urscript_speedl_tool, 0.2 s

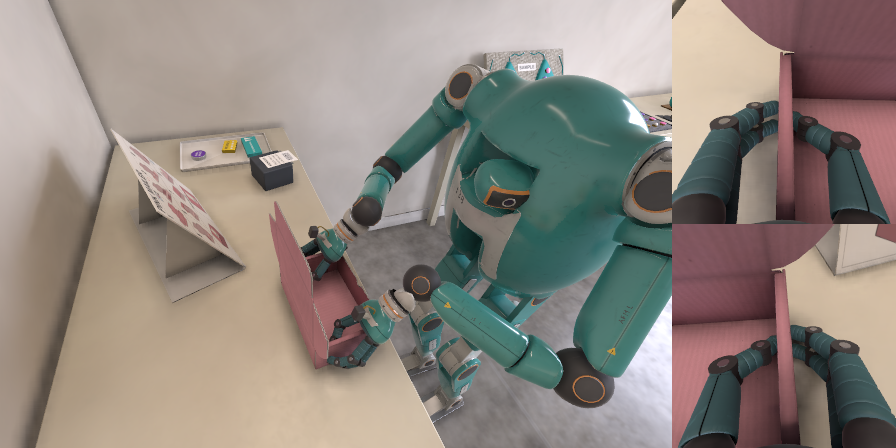R -63 673 573, -68 68 -28, -38 -1 92, 5, tips 0 -10 144, 12 11 146, -12 12 145. L 27 670 358, -69 66 -28, -38 0 93, 5, tips 0 11 144, 12 -12 147, -12 -12 145. Base. Camera 699, 3 66 75, 100 -4 0

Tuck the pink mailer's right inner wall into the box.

speedl(in_tool([0.000, 0.000, 0.000, 0.00, 0.00, 0.00]), a=5) # right
rq_move(255) # right
set_thumb([0.000, -0.010, 0.004]) # right
set_index([0.000, 0.009, 0.004]) # right
set_middle([0.000, 0.006, 0.003]) # right
speedl(in_tool([0.000, 0.000, 0.000, 0.00, 0.00, 0.00]), a=5) # left
rq_move(255) # left
set_thumb([0.000, 0.000, 0.000]) # left
set_index([0.000, -0.005, 0.001]) # left
set_middle([0.000, 0.000, 0.000]) # left
set_base([0.000, 0.000, 0.00])
